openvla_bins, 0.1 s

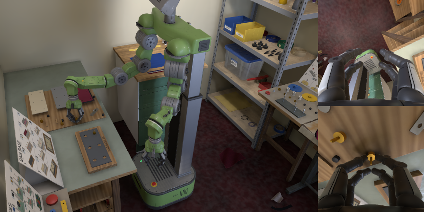R -535 88 1813, -4 89 45, 100 0 7, 14, tips 18 -14 147, 18 16 147, -18 8 144, -18 -8 144. L -26 281 1433, -5 80 60, -99 -10 6, 40, tips 18 28 147, 18 -28 146, -18 -28 146, -18 28 146. Base. Camera 2031, 4 -80 -60

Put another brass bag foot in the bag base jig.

129 125 125 128 128 128 0 128 128 128 128 128 128 128 128 128 128 128 128 128 128 128 128 128 128 80 128 128 128 128 128 128 128 128 128 128 128 128 128 128 128
